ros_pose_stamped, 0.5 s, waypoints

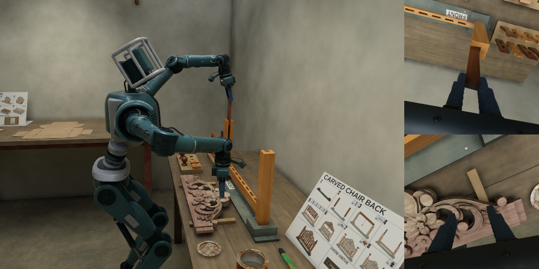R 400 -370 840, 1 0 -100, -20 -98 0, 50. L 546 66 1171, 26 0 -97, 1 100 0, 21. Base. Camera 84 -1513 1419, 19 95 -27, 98 -19 2
right_pose: {position: {x: 0.3996, y: -0.3699, z: 0.8398}, orientation: {x: -0.995, y: 0.099, z: -0.004, w: 0.001}}
right_gripper: {position: 0.0499}
left_pose: {position: {x: 0.5462, y: 0.0658, z: 1.1712}, orientation: {x: 0.003, y: 0.992, z: 0.000, w: 0.129}}
left_gripper: {position: 0.0208}
base: {forward: 0.0000, left: 0.0000, turn_left: 0.000}

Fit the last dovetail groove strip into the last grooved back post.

left_pose: {position: {x: 0.5454, y: 0.0665, z: 1.0844}, orientation: {x: 0.002, y: 0.992, z: 0.000, w: 0.129}}
left_gripper: {position: 0.0000}
